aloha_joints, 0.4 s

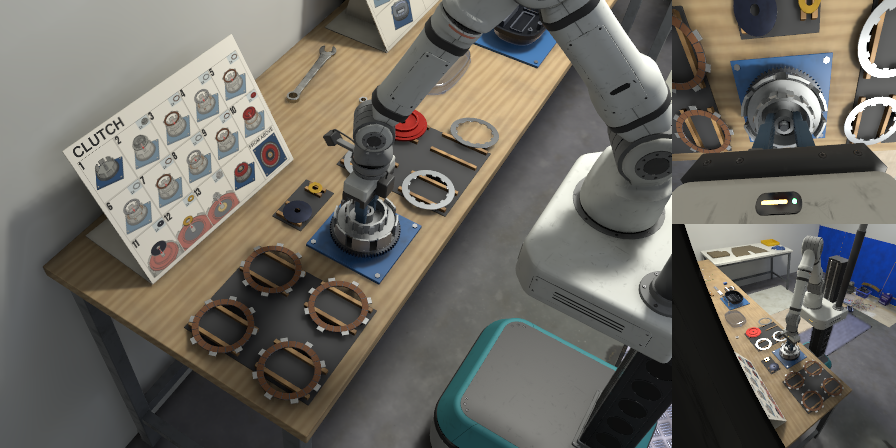R joints -31 33 119 -1 27 30, 476 237 75, 1 1 -100, 3 -100 -1, 25. Torso joints 591. Base. Camera 42 1013 1118, 34 -53 -77, -83 -56 2
[-0.537, 0.578, 2.070, -0.014, 0.466, 0.515, 0.23, 0.591, 0.000, 0.000, 0.000]

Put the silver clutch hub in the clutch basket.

[-0.538, 0.612, 2.067, -0.016, 0.443, 0.518, 0.35, 0.591, 0.000, 0.000, 0.000]
